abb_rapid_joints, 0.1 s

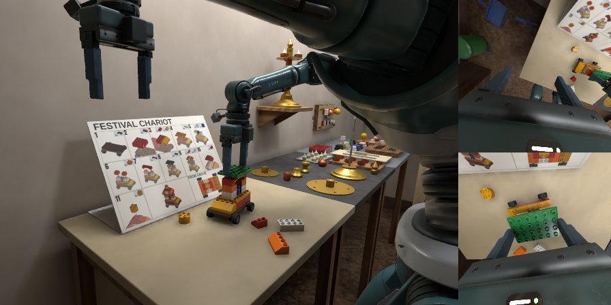R joints 93 17 -106 91 -88 74 63, 453 -23 143, 0 2 -100, 18 -98 -2, 88. L joints 106 65 -85 104 -79 106 51, 423 332 344, 1 0 -100, 19 -98 0, 88. Torso joints 426. Base. Camera -24 586 346, 62 -76 -21, -77 -64 3
T_ROB_R: MoveAbsJ [92.5,16.8,-105.9,91.3,-87.7,73.7,63.2], vmax, fine, tool0;
T_ROB_R: g_MoveTo 88.4;
T_ROB_L: MoveAbsJ [105.6,65.5,-85.2,104.0,-79.2,106.4,51.5], vmax, fine, tool0;
T_ROB_L: g_MoveTo 88.4;
Set_torso [426.3];
Set_base [0.0,0.0,0.0];

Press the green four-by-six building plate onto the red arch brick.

T_ROB_R: MoveAbsJ [92.2,16.7,-106.0,91.1,-87.9,73.5,63.2], vmax, fine, tool0;
T_ROB_R: g_MoveTo 78.4;
Set_base [0.2,0.0,0.0];
